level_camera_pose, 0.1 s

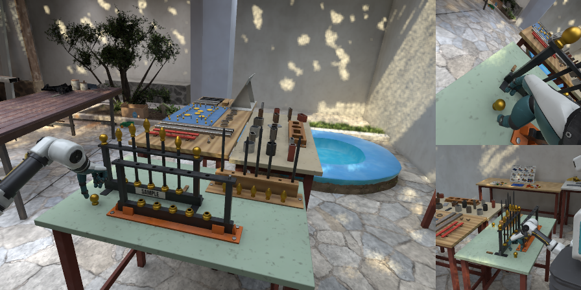R -446 519 799, 0 100 0, 12 0 99, 55, tips 15 12 124, 23 82 125, 6 82 125, -10 41 66, -21 39 60. Base. Camera 585, 1 38 93, 100 -4 0
R389630450500600500512500599055t500500500i500500500m500500500r500500500l500500500 B500500500

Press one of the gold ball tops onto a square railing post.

R389630450500600500512500599054t500502500i500498500m500498500
